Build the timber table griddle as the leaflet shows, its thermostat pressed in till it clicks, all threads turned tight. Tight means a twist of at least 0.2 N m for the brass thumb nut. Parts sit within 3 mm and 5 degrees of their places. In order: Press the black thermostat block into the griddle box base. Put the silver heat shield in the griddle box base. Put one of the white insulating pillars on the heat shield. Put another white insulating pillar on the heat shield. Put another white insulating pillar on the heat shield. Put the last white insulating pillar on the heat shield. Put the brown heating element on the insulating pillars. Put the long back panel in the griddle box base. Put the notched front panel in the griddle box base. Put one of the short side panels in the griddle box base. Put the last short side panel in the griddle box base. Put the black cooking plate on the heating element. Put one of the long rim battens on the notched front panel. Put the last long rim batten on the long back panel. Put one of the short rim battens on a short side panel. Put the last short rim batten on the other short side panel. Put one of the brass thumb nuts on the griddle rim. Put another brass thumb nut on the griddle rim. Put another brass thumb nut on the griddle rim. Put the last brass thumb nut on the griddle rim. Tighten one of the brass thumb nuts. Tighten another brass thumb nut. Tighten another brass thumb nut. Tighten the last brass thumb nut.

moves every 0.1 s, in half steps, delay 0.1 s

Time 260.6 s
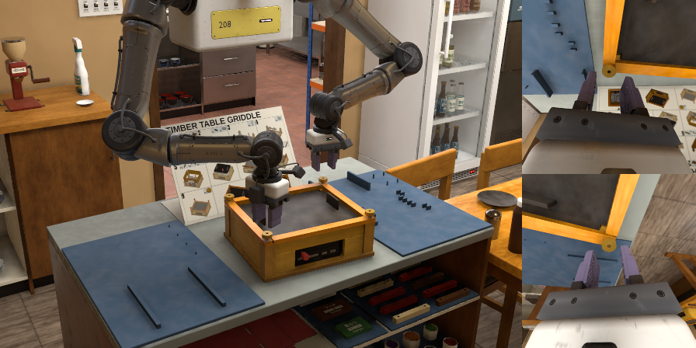C522 R505672590500600499577500436036e424621599 L546672676500600500406500466039e607605727

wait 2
R500510500 L500510500500500500497
R500522500 L500522500
R500534500 L498536501
R500540500502498499500 L498542501499500498500
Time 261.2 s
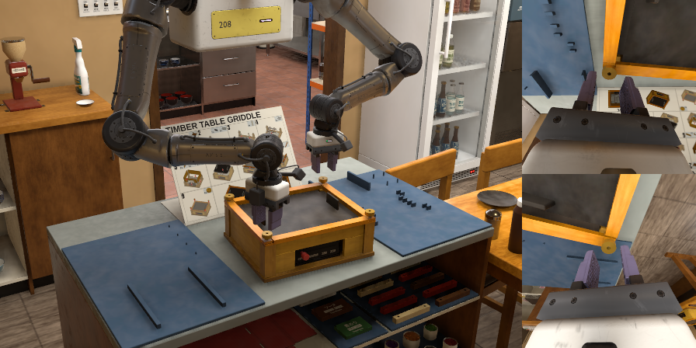C522 R505674590500600499577500436036e424621600 L546674676500600500406500466036e606606727

R500536500 L500538500
R500524500500500500500 L500524500500500500500
L500512500
R500504500
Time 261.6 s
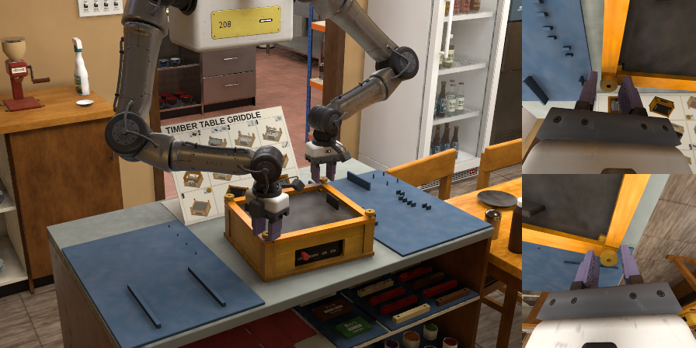C522 R505682590500600500578500437036e425623602 L546682676500600500406500466036e604608727

hold
hold
R500498500500454500500e499482477 L502500499500484500500
R500498500500408500500 L500500500500470500500
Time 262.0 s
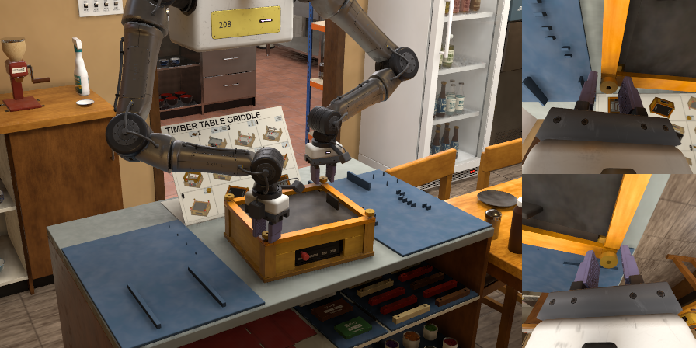C522 R505682590500600500579500439036e425622600 L546682676500600500406500465036e604609727

R499498498500388500500 L500500500500464500500
R500500500500386500464e503466457 L500500500500462500464
R500500500500388500500 L501500502500462500500
R499500498500394500500 L499500498500464500500
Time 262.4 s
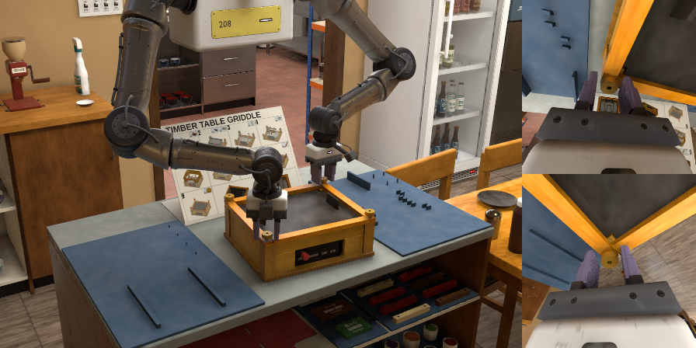C522 R505682590500600500600500505036e425616593 L546682676500600500417500444036e602610729

R500500500502432499500 L500500500502478499500
R501500502502482499500 L500500500500498500500
R502500499500540500500 L500500500500528500500
R500500500500584500500e495522523 L500500500500556500500
